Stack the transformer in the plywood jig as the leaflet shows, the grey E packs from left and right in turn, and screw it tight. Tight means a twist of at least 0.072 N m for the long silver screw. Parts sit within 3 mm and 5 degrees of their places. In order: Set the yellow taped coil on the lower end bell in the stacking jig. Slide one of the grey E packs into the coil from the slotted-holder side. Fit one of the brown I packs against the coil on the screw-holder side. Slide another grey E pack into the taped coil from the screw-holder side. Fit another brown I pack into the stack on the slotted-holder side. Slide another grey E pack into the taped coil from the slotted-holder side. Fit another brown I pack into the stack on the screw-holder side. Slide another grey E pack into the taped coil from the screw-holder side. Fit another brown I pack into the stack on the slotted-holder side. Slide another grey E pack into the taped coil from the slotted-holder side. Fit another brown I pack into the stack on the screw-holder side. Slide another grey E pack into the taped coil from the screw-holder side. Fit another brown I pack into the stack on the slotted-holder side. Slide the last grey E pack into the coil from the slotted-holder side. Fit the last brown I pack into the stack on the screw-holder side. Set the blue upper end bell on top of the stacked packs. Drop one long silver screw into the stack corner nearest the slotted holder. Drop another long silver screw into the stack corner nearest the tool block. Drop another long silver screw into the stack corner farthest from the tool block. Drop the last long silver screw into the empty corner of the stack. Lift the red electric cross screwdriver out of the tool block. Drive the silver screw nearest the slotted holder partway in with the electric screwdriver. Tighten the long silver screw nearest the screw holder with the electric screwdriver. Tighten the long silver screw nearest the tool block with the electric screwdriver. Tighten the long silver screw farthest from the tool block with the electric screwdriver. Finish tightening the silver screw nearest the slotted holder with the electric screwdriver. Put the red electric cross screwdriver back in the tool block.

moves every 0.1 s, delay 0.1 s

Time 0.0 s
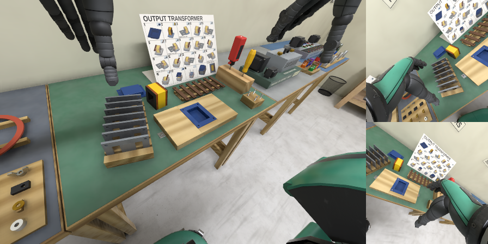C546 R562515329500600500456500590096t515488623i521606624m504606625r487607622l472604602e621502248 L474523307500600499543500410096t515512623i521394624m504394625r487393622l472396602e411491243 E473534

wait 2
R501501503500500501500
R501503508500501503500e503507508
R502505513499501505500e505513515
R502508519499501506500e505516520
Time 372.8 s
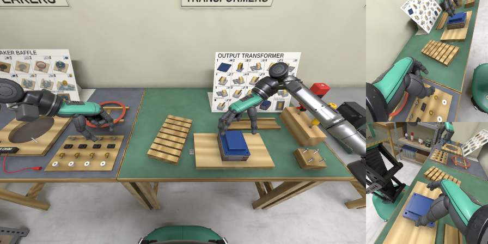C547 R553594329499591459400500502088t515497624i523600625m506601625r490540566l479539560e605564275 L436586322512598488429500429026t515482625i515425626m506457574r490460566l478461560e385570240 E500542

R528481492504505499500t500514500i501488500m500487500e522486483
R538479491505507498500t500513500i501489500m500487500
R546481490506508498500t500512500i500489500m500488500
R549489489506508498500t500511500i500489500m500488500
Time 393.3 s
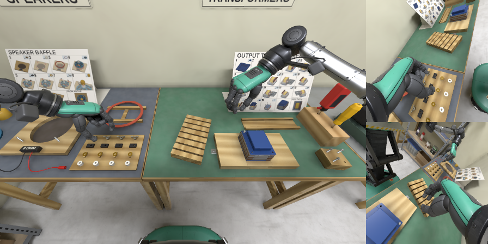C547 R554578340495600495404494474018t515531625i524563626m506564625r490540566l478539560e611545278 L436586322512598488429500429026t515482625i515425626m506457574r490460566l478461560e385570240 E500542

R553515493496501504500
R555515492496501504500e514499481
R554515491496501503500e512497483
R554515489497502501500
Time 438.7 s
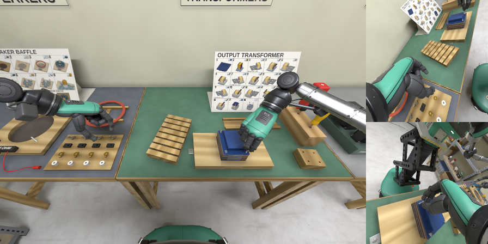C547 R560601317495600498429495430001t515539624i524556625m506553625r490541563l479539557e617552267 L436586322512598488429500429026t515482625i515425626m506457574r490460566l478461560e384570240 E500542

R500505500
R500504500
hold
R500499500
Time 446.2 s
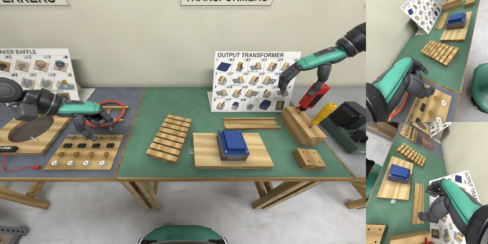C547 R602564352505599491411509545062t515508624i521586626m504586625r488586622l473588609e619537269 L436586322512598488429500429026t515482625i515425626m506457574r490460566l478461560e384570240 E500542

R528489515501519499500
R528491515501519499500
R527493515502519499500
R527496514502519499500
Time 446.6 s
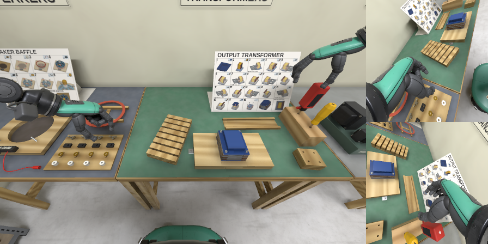C547 R614560359504600492428508569062t515508624i521586626m504586625r488586622l473588609e618535271 L436586322512598488429500429026t515482625i515425626m506457574r490460566l478461560e384570240 E500542

R526497513502519499500
R525499512502519499500
R525502511502519499500
R524505510502519499500
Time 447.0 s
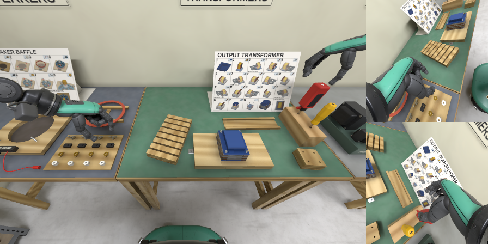C547 R625560364502600493450507587062t515508624i521586626m504586625r488586622l473588609e618534271 L436586322512598488429500429026t515482625i515425626m506457574r490460566l478461560e384570240 E500542

R522507509503519499500
R520510508503519500500e505501491
R519513507503518500500
R517513505503516499500
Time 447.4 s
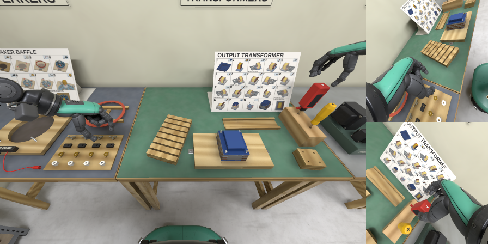C547 R634565368501600497476503597062t515508624i521586626m504586625r488586622l473588609e619535269 L436586322512598488429500429026t515482625i515425626m506457574r490460566l478461560e384570240 E500542

R513513504503514499500
R509510503502510500500
R505506502501506500500
R502503501501503500500
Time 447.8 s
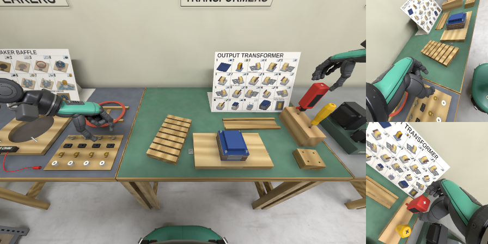C547 R638569369501600500492500600062t515508624i521586626m504586625r488586622l473588609e620537267 L436586322512598488429500429026t515482625i515425626m506457574r490460566l478461560e384570240 E500542

hold
R500499499
hold
hold
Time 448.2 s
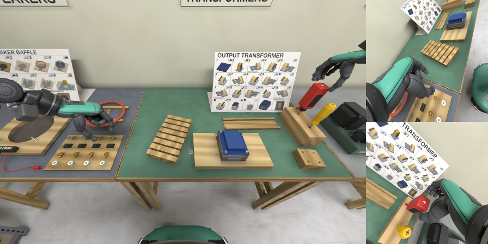C547 R638569369501600500492500600062t515508624i521586626m504586625r488586622l473588609e621537266 L436586322512598488429500429026t515482625i515425626m506457574r490460566l478461560e384570240 E500542

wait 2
R500503500500501500500
R500507500
R501513500500502499500
R501518500500503500500
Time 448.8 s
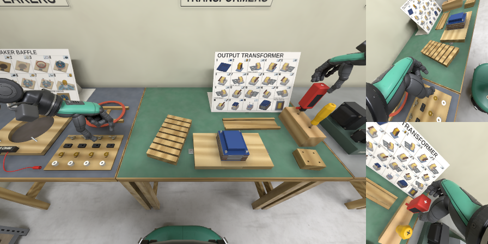C547 R638572369502600500494500600062t515508624i521586626m504586625r488586622l473588609e621538265 L436586322512598488429500429026t515482625i515425626m506457574r490460566l478461560e384570240 E500542

R501521499500503500500
R501522499500502500500
R501519500
R500515500500501500500
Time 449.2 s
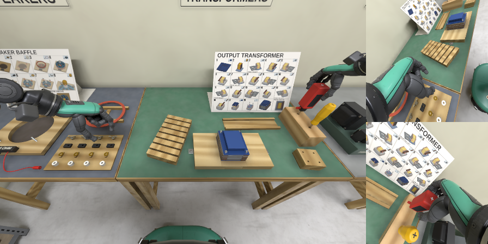C547 R639581369502600500497500600062t515508624i521586626m504586625r488586622l473588609e621540264 L436586322512598488429500429026t515482625i515425626m506457574r490460566l478461560e384570240 E500542

R499510500
R500505500
hold
R500500500
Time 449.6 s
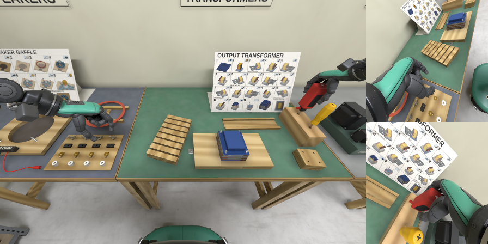C547 R639584369502600500498500600062t515508624i521586626m504586625r488586622l473588609e621541264 L436586322512598488429500429026t515482625i515425626m506457574r490460566l478461560e384570240 E500542

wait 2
Rt500504500i500498500m500497500r500497500l500497500
Rt500506500i500495500m500495500r500495500l500495500
Rm500495500r500495500l500495500
Rt500505500i500495500m500495500r500495500l500496500
Rt500504500i500495500m500495500r500495500l500495500
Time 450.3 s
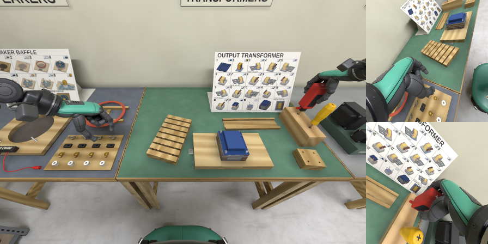C547 R639584369502600500498500600052t515514624i521581626m504581625r488581622l473583609e621541264 L436586322512598488429500429026t515482625i515425626m506457574r490460566l478461560e384570240 E500542

Rt500504500i500495500m500495500r500495500l500495500
Rt500503500i500495500m500495500r500495500l500496500
Rt500504500i500495500m500495500r500495500l500495500
Ri500494500m500495500r500495500l500495500
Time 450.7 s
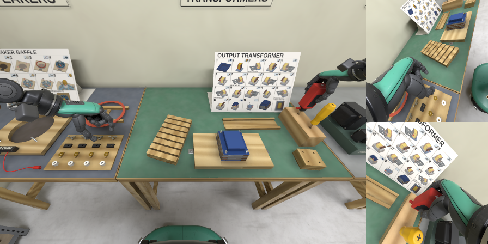C547 R639584369502600500498500600042t515518624i521575626m504575625r488575622l473577609e621541264 L436586322512598488429500429026t515482625i515425626m506457574r490460566l478461560e384570240 E500542

Rt500499500i500494500m500495500r500495500l500495500
Rt500506499i500497499m500499499r500495500l500496500
Rt501520496i500492498m500497499r500497500
Rt503533491i500486496m500494498
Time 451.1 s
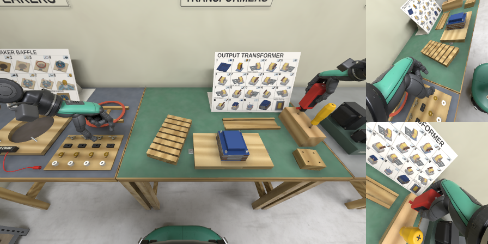C547 R639584369502600500498500600039t515518624i521572625m504572625r488569622l472571609e621541264 L436586322512598488429500429026t515482625i515425626m506457574r490460566l478461560e384570240 E500542

Rt503533489i500483495m500491497
Rt503533490i499480495m500488497r500498500l500498500
Rl500497500
hold
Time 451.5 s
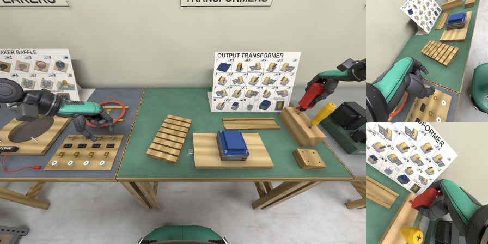C547 R639584369502600500498500600036t515522624i521573626m504573626r488567622l472569609e621541264 L436586322512598488429500429026t515482625i515425626m506457574r490460566l478461560e384570240 E500542

Ri500479494
hold
hold
R500498500
R500496500
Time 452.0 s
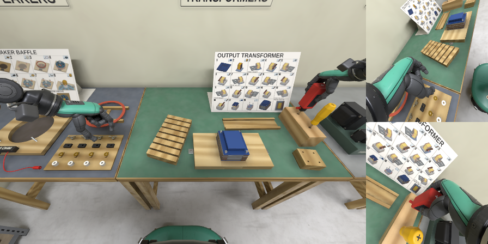C547 R639584369502600500498500600036t515522624i522573626m504573626r488566622l472567609e621541264 L436586322512598488429500429026t515482625i515425626m506457574r490460566l478461560e384570240 E500542

R500490500
R500483499
R499476499
R499470499
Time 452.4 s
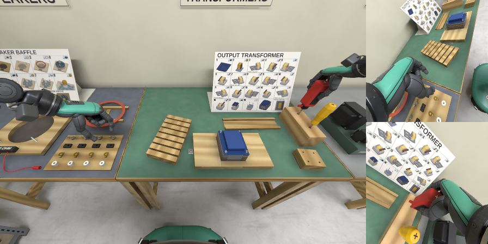C547 R639578369502600500498500600036t515522624i522573626m504573626r488566622l472567609e621540264 L436586322512598488429500429026t515482625i515425626m506457574r490460566l478461560e384570240 E500542

R497467499500499500500
R495467498500497500500
R487470496500494501500
R478474494500490501500e502491497
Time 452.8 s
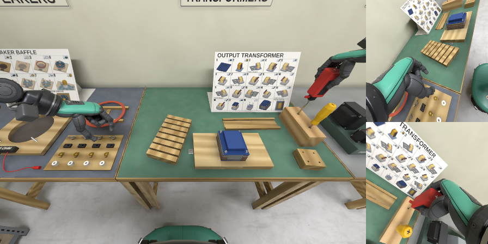C547 R636565368501600500493500600036t515522624i522573626m504573626r488566622l472567609e621536265 L436586322512598488429500429026t515482625i515425626m506457574r490460566l478461560e384570240 E500542

R470479491500486501500
R464482489501483502500
R460484489501481502500
R458485489500481501500
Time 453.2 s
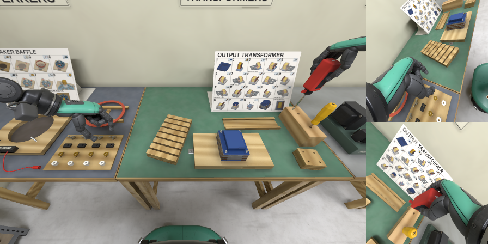C547 R621558365499600501470499595036t515522624i522573626m504573626r488566622l472567609e622534263 L436586322512598488429500429026t515482625i515425626m506457574r490460566l478461560e384570240 E500542

R458485490500481501500
R458486490500481501500
R457486490500480501500m501487495
R457487490500480500500
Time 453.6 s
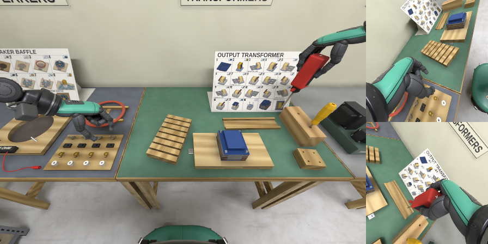C547 R603552360498600501444498583036t515522624i522573626m504573626r488566622l472567609e622535264 L436586322512598488429500429026t515482625i515425626m506457574r490460566l478461560e384570240 E500542

R458489490500481500500
R457490490500481500500e495498508
R458492489500481500500
R458494489500481500500
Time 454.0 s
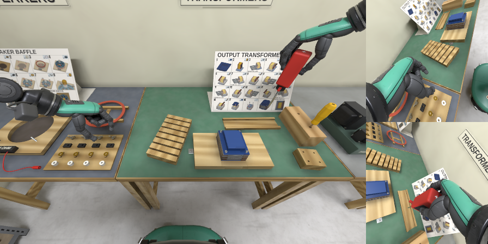C547 R585548356499600501423499564036t515522624i522573626m504573625r488566622l472567609e619534268 L436586322512598487429500429026t515482625i515425626m506457574r490460566l478461560e384570240 E500542

R458497489500481500500
R458500488500481499500
R458503487500481499500
R458505486500481500500
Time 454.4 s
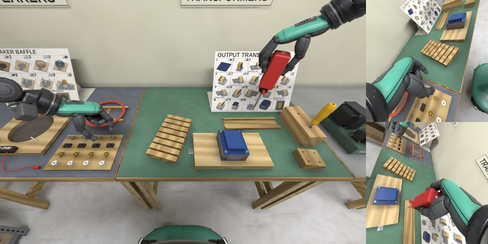C547 R567549351500600500408500540036t515522624i522573626m504573625r488566622l472567609e616536274 L436586322512598488429500429026t515482625i515425626m506457574r490460566l478461560e384570240 E500542

R458509485500482500500e491504511
R458513484499482500500e491505510
R462517484499482500500t504532489i498479494m500488496
R466520485499484500500
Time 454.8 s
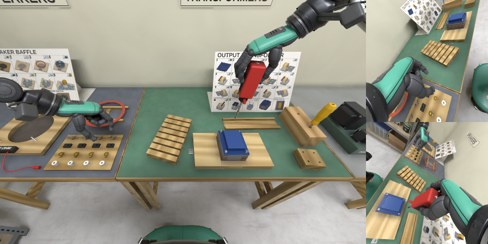C547 R549555344500600500401500513036t515522624i521573625m504573625r488566622l472567609e612538279 L436586322512598488429500429026t515482625i515425626m506457574r490460566l478461560e384570240 E500542

R475519489500489500500
R483516492500493500500
R492510496500496501500
R498506498
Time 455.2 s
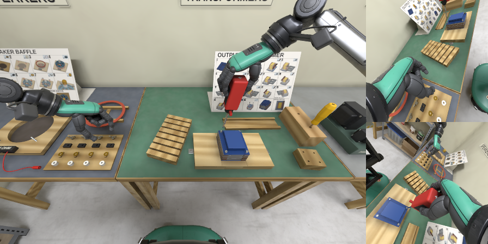C547 R541562341500600499400500501036t516522624i520573625m504573625r488566622l472567609e609542280 L436586322512598488429500429026t515482625i515425626m506457574r490460566l478461560e384570240 E500542

R500502500
hold
hold
hold
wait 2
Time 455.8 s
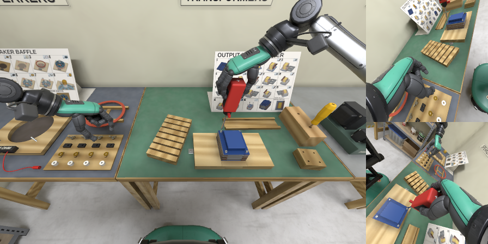C547 R541563341500600499400500501036t516522624i520573625m504573625r488566622l472567609e609542280 L436586322512598488429500429026t515482625i515425626m506457574r490460566l478461560e384570240 E500542

hold
R500500500500500499500t501532489
R500502500
R500504500
R500505500500500499500
R500504500
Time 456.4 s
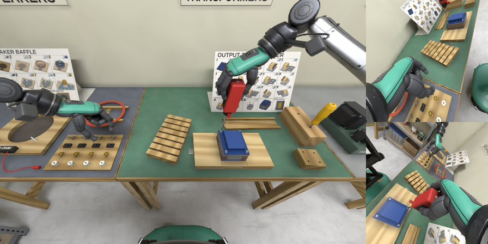C547 R541564341501600499400501501036t515522624i520573625m504573625r488566622l472567609e609543280 L436586322512598488429500429026t515482625i515425626m506457574r490460566l478461560e384570240 E500542

hold
hold
R500499500
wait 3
R500501499
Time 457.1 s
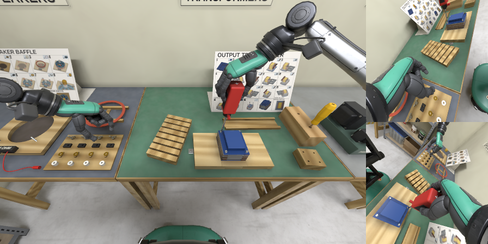C547 R541566341501600499400501501036t515522624i520573625m504573625r488566622l472567609e609543280 L436586322512598488429500429026t515482625i515425626m506457574r490460566l478461560e384570240 E500542

R500503499
R500504500
R500505500
hold
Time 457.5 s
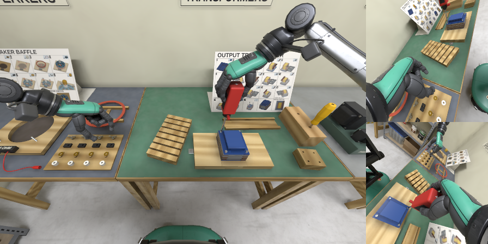C547 R541566341501600500400501501036t515522624i520573625m504573625r488566622l472567609e609543281 L436586322512598488429500429026t515482625i515425626m506457574r490460566l478461560e385570241 E500542

hold
hold
hold
hold
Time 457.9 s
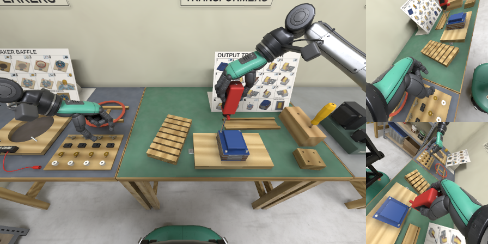C547 R541566341501600500400501501036t515522624i520573625m504573625r488566622l472567609e609543280 L436586322512598488429500429026t515482625i515425626m506457574r490460566l478461560e385570241 E500542

hold
hold
hold
hold
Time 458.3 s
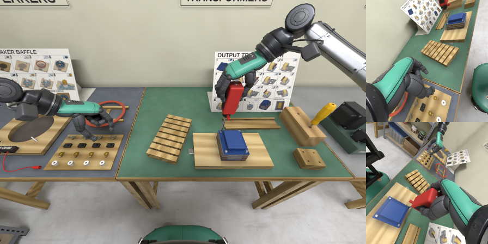C547 R541566341501600500400501501036t515522624i520573625m504573625r488566622l472567609e609543280 L436586322512598488429500429026t515482625i515425626m506457574r490460566l478461560e385570241 E500542

hold
hold
R501505500
hold
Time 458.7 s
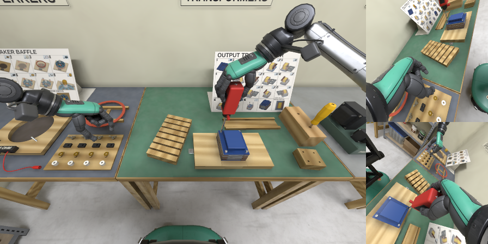C547 R541566341501600500400501501036t515522624i520573625m504573625r488566622l472567609e609544280 L436586322512598488429500429026t515482625i515425626m506457574r490460566l478461560e385570241 E500542

hold
hold
hold
hold
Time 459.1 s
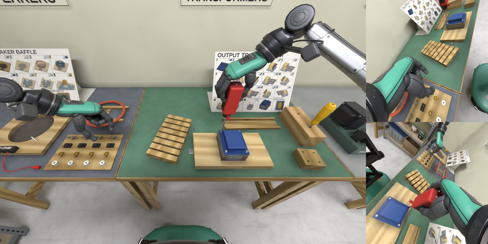C547 R541566341501600500400501501036t515522624i520573625m504573625r488566622l472567609e609544280 L436586322512598488429500429026t515482625i515425626m506457574r490460566l478461560e384570241 E500542

hold
hold
hold
hold
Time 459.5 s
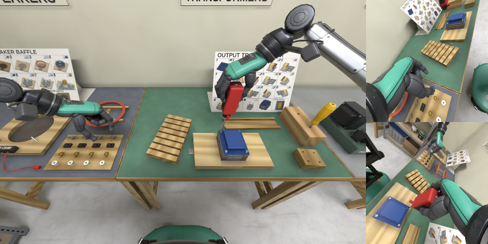C547 R541567341501600500400501501036t515522624i520573625m504573625r488566622l472567609e609544280 L436586322512598488429500429026t515482625i515425626m506457574r490460566l478461560e384570241 E500542

hold
hold
hold
hold
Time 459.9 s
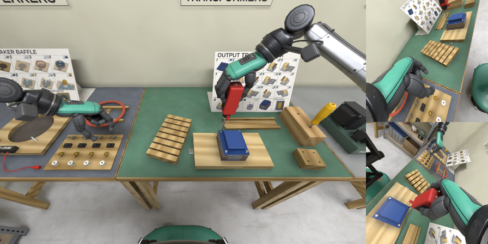C547 R541567341501600500400501501036t515522624i520573625m504573625r488566622l472567609e609544280 L436586322512598488429500429026t515482625i515425626m506457574r490460566l478461560e384570241 E500542

R501505500
hold
hold
hold
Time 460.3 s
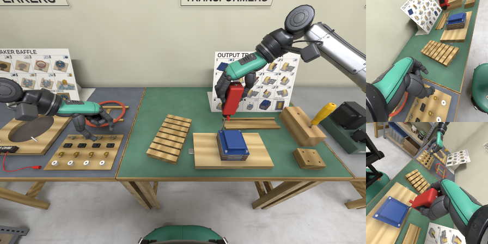C547 R541567341501600500400501501036t515522624i520573625m504573625r488566622l472567609e610544280 L436586322512598488429500429026t515482625i515425626m506457574r490460566l478461560e385570241 E500542

R501504500
hold
R500502500
R500500500
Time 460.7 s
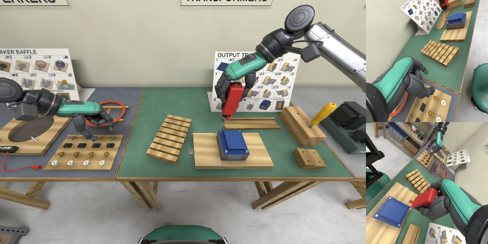C547 R541567341501600500400501501036t515522624i520573625m504573625r488566622l472567609e609544280 L436586322512598488429500429026t515482625i515425626m506457574r490460566l478461560e384570241 E500542

R501499500
R501497500
R500496500
R500496500
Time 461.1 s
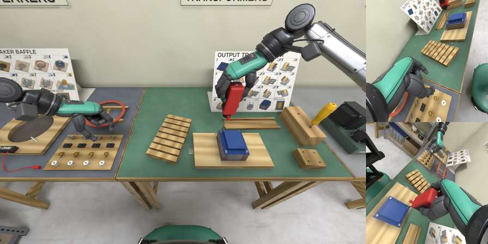C547 R541566341501600499400501501036t515522624i520573625m504573625r488566622l472567609e609543280 L436586322512598488429500429026t515482625i515425626m506457574r490460566l478461560e384570240 E500542

R500496500
hold
hold
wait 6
R500496500
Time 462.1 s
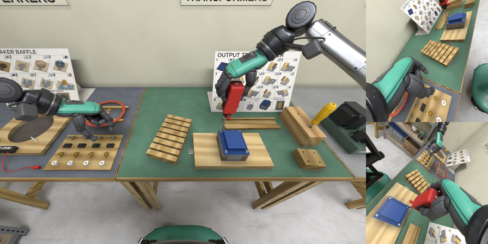C547 R541566341501600499400501501036t515522624i520573625m504573625r488566622l472567609e609543280 L436586322512598488429500429026t515482625i515425626m506457574r490460566l478461560e384570240 E500542

R500492499
R504487494
R509485487
R518487477
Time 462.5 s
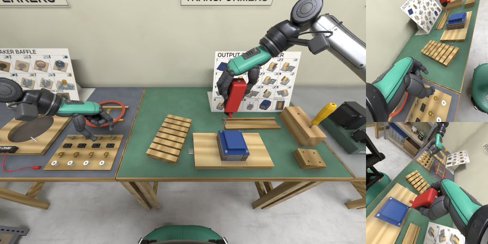C547 R543561339501600499400501501036t515522624i520573625m504573625r488566622l472567609e611542279 L436586322512598487429500429026t515482625i515425626m506457574r490460566l478461560e385570240 E500542

R525492468
R530496463499500500500
R530499461
R525503467
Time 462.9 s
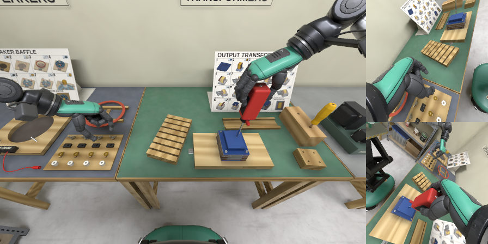C547 R554560324501600499400501501036t515522624i520573625m504573625r488566622l472567609e621540264 L436586322512598488429500429026t515482625i515425626m506457574r490460566l478461560e384570240 E500542

R518506476
R510506487
R504505495
hold
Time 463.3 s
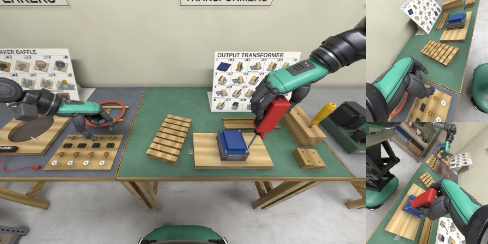C547 R559562318501600499400501501036t515522624i520573625m504573625r488566622l472567609e626538255 L436586322512598488429500429026t515482625i515425626m506457574r490460566l478461560e384570240 E500542

hold
R500499499
hold
hold
